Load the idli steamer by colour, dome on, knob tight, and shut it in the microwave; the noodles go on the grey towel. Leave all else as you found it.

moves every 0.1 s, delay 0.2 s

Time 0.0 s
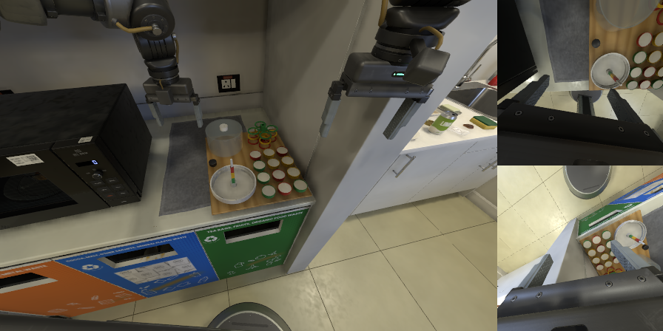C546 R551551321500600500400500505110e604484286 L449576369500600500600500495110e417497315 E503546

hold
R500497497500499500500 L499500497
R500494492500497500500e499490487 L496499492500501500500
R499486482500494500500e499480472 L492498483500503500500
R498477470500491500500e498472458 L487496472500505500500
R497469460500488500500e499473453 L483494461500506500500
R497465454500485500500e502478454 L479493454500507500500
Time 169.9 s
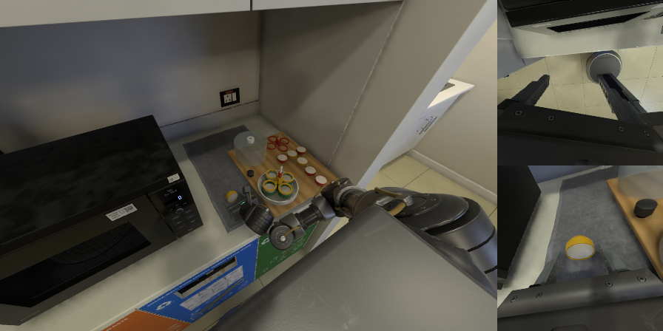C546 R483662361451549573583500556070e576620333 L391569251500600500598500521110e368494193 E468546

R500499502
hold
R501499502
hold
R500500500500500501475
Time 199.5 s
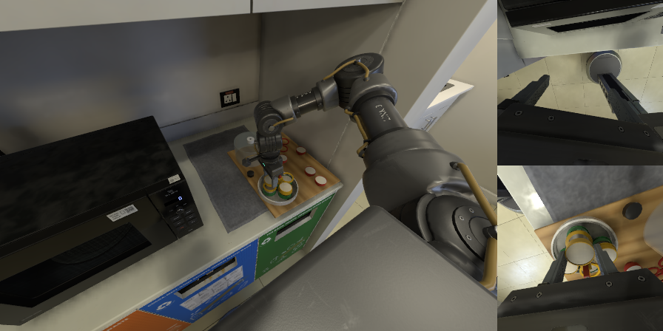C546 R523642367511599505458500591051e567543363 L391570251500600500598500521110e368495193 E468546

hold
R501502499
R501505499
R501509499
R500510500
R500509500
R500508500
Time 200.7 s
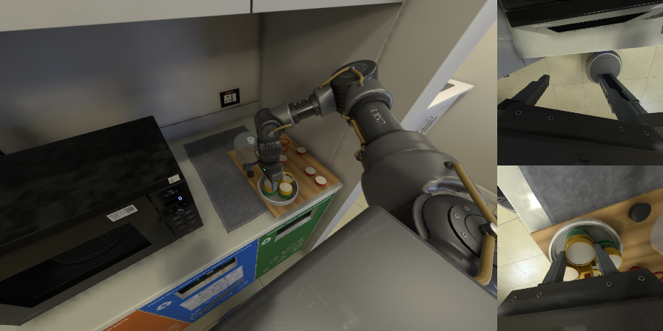C546 R524648367512599505458500591051e567547364 L391570251500600500598500521110e368495193 E468546

hold
hold
hold
R500500500500500500511
hold
hold
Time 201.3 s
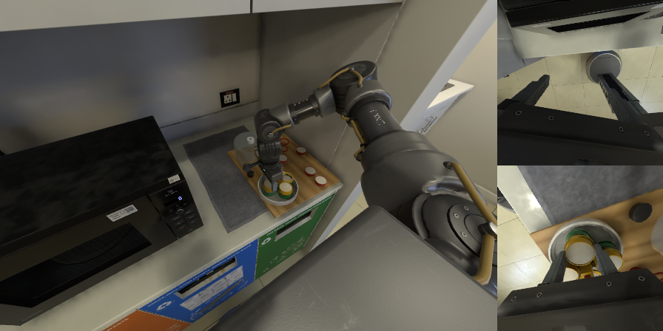C546 R524648367511599505458500591054e567547364 L391570251500600500598500521110e368495193 E468546

hold
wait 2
R500495500
R501490500500501500508
R502484500500503501500
R504480499501506501500
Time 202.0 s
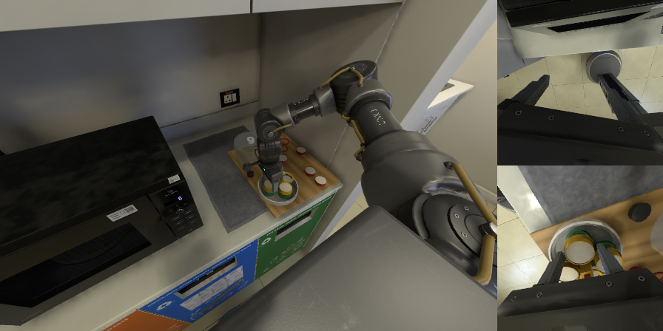C546 R524646367511599505458500591068e567546364 L391570251500600500598500521110e368495193 E468546

R507481500501511502500
R510485500501515503500
R512489500501518503500
R513491501501519503500
R513492501501520503500
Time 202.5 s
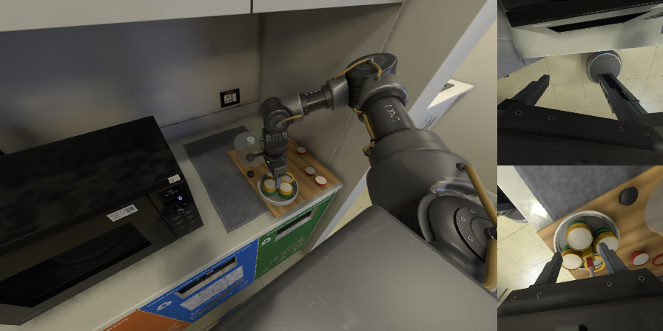C546 R528638367508600504481497598070e575542362 L391570251500600500598500521110e368495193 E468546

R513492500501520503500
R513491500502520503500e519496493
R513491501502520503500e521494492
R513491501501520504500
R513491500501520503500
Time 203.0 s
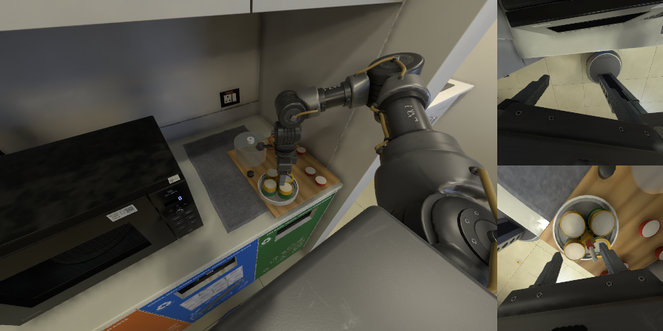C546 R534633367504600505513495599070e586540358 L391569251500600500598500521110e368494193 E468546

R513491500501520503500
R513492501501520503500
R513492501501520504500
R513491501502520503500
R513491501502519503500
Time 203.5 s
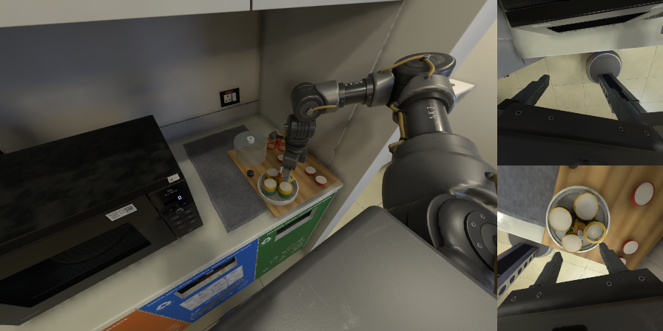C546 R541629368500600506548495588070e597540353 L391569251500600500598500521110e369494193 E468546

R513492501501520503500
R513492501501520503500
R513491501501520503500
R513491501502520503500
R513492500502520503500
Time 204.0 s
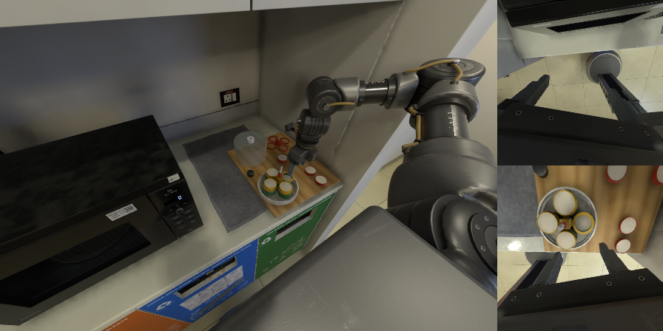C546 R548624368497600509577497563070e606541348 L391569251500600500598500521110e368494193 E468546

R513492501501518503500
R511493501501516503500e513499490
R508495501501512502500
R505497500501508501500
R502498500
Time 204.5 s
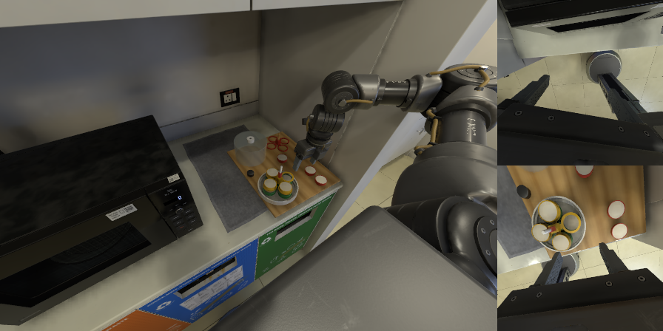C546 R553621369495599513592500539070e613541343 L391569251500600500598500521110e368494193 E468546

R501499500500501500500
hold
R500500500
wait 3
B499500498
B495500493
